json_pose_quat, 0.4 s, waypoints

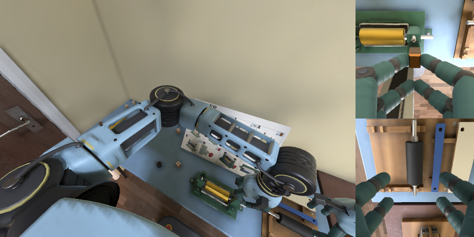R 364 -332 152, 0 0 -100, 100 0 0, 58, tips 19 -37 131, 19 37 131, -19 37 131, -19 -37 131. L 315 -114 177, -1 0 -100, -1 -100 0, 8, tips 19 12 130, 19 -12 130, -19 -6 128, -19 6 128. Base. Camera 125 36 637, 62 34 -71, 48 -88 0
{"right": {"position": [0.364, -0.332, 0.152], "rotation": [0.002, -0.708, -0.706, -0.001], "gripper": 0.058, "thumb": [0.019, -0.037, 0.131], "index": [0.019, 0.037, 0.131], "middle": [-0.019, 0.037, 0.131], "ring": [-0.019, -0.037, 0.131]}, "left": {"position": [0.315, -0.114, 0.177], "rotation": [0.001, 1.000, -0.005, -0.003], "gripper": 0.008, "thumb": [0.019, 0.012, 0.130], "index": [0.019, -0.012, 0.130], "middle": [-0.019, -0.006, 0.128], "ring": [-0.019, 0.006, 0.128]}, "base": [0.000, 0.000, 0.000]}

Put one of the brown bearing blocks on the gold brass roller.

{"right": {"rotation": [0.001, -0.708, -0.706, 0.000], "gripper": 0.059, "index": [0.019, 0.038, 0.131]}, "left": {"position": [0.315, -0.113, 0.159], "rotation": [0.001, 1.000, -0.005, -0.002], "gripper": 0.000, "thumb": [0.019, 0.000, 0.125], "index": [0.019, 0.006, 0.122], "middle": [-0.019, 0.006, 0.122], "ring": [-0.019, -0.005, 0.122]}}
